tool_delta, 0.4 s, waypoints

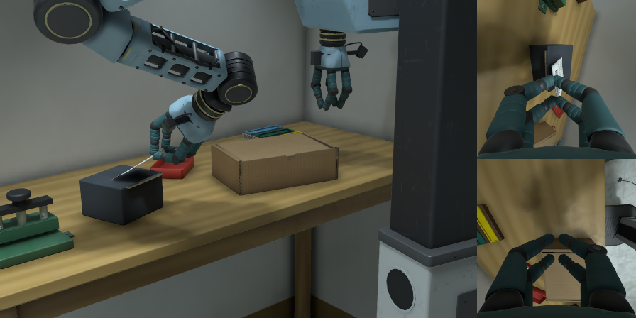R 208 322 1553, -1 100 3, 40 3 -91, 5, tips 19 -10 131, 19 11 131, -19 10 131, -19 -11 131. L -148 330 1204, -63 65 42, -54 -76 36, 0, tips 19 0 128, 19 -9 128, -19 -6 130, -19 5 129. Base. Camera 1274, -1 28 96, 100 2 0

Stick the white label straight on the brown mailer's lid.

R500500500500500500499t500500501i500500500m500500500r500500500 L424514454496488509500t500499501i500501500m500507498r500496499 B500500500
